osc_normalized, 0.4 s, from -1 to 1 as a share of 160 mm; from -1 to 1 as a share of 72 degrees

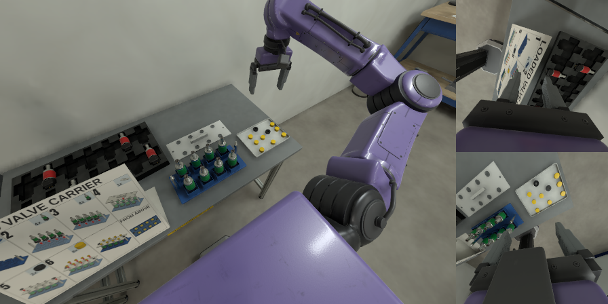R 459 -420 332, 0 0 -100, -33 -95 0, 94. L 460 419 331, 0 0 -100, 98 20 0, 45. Base. Head -33 56. Camera 110 -38 668, 47 -30 -83, -54 -84 0

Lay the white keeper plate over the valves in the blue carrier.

[0.051, 0.061, -0.060, 0.000, 0.000, 0.056, -1.00, 0.000, 0.000, 0.000, 0.000, 0.000, 0.000, 0.04, 0.000, 0.000, 0.000, 0.000, 0.000]
